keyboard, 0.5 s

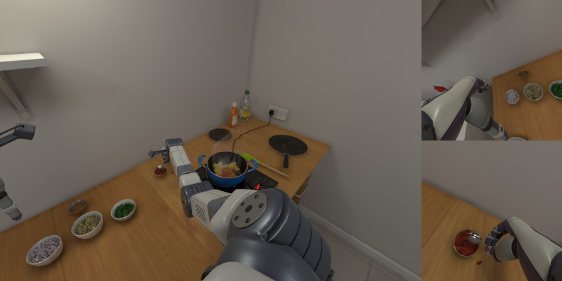R -246 634 741, -7 100 6, -48 -9 87, 2, tips 15 39 125, 24 55 125, 6 55 126, -11 43 57, -22 41 52. L -468 331 244, 0 100 0, 89 0 -45, 96, tips 15 12 123, 21 -106 124, 4 -106 125, -13 -107 122, -28 -104 102. Base. Head -63 33. Camera 1498, 0 55 84, 100 0 0

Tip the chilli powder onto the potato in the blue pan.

R> x2
